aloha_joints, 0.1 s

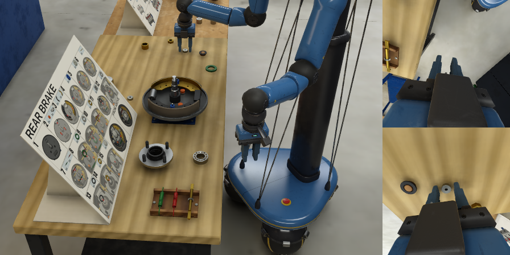R joints 43 -2 100 0 -98 -103, 333 -451 877, 1 0 -100, 87 -50 0, 38. L joints 26 20 88 0 -108 -130, 509 420 969, 0 0 -100, -97 26 -1, 25. Torso joints 790. Base. Camera 1182 1396 2038, -33 -70 -63, -90 44 -1
[0.446, 0.357, 1.534, 0.005, -1.887, -2.277, 0.26, 0.752, -0.033, 1.751, 0.004, -1.714, -1.797, 0.40, 0.790, 0.000, 0.000, 0.000]

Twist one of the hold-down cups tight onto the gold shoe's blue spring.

[0.446, 0.357, 1.534, 0.005, -1.887, -2.277, 0.26, 0.751, -0.033, 1.745, 0.004, -1.707, -1.796, 0.40, 0.790, 0.000, 0.000, 0.000]
